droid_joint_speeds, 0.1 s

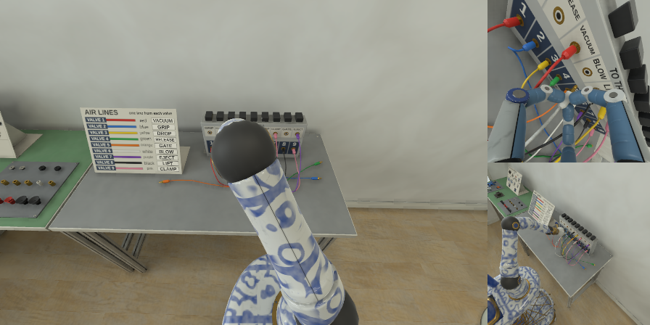R joints -47 37 -33 109 19 -7 69, 665 155 1006, 76 -1 -64, 30 -88 38, 10, tips 0 -15 132, 8 5 131, -12 6 132. Torso joints 572. Base. Head 0 48. Camera 19 151 1595, 67 0 -74, 0 -100 0

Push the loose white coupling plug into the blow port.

[0.00, 0.00, 0.00, 0.00, 0.00, 0.00, 0.00, 1.00, 0.000, -0.015, 0.015, -0.020, -0.005, -0.020, -0.006, 0.029, 0.030, 0.000, 0.000, 0.000, 0.00, 0.00, 0.00]
